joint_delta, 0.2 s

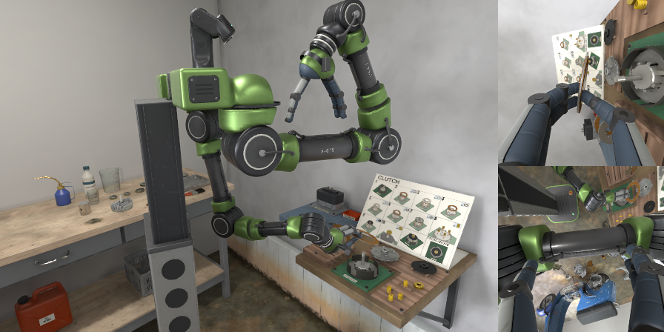R joints -1 79 129 0 112 0, 261 -220 1487, 0 0 -100, 100 0 0, 126, tips 0 -75 146, 12 74 147, -12 74 147. L joints -52 5 101 -38 -87 51, 543 -65 1006, 98 13 -14, -16 12 -98, 0, tips 0 6 144, 12 -8 146, -12 -8 146. Torso joints 681. Base. Camera -168 -888 1576, 33 90 -27, 93 -35 -4

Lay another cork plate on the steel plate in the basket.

L486537445519495621500t500472482i500526485m500527484 B500500500
